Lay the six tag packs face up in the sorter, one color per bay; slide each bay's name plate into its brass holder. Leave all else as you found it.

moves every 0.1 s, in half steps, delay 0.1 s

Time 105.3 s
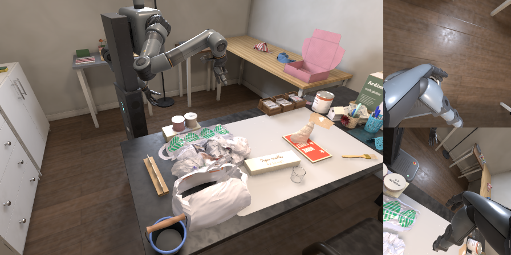C536 R536620514539590479490527596087t517495623i528599625m506599624r487540566e443593495 L421730673589541481534411470096t517513622i529394623m506393625r482393621e351620638

B427500507
B427500507
B428500507
B428500507
B430500507
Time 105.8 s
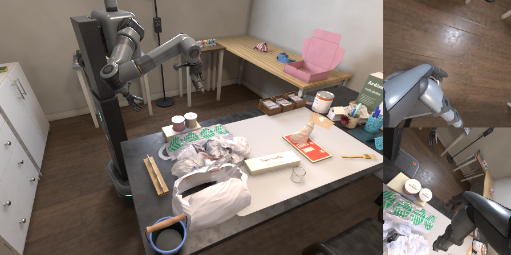C536 R506620494539590480487527595087t517495623i528599625m506599624r487540566e413593473 L386730650590541483535411471096t517513622i529394623m506393625r482393621e318620614

B432500506
B434500506
B437500506
B442500506
B446500505
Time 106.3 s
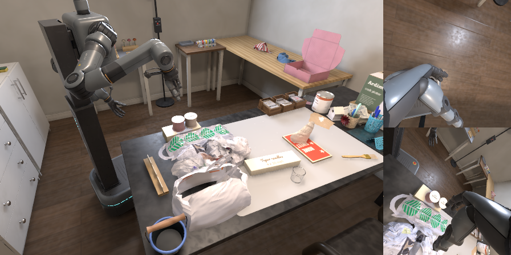C536 R478620475540590480486527595087t517495623i528599625m506599624r487540566e386593452 L356730628590541485535411472096t517513622i529394623m506393625r482393621e287620591

B450500505
B455500504
B460500504
B465500503
B471500503
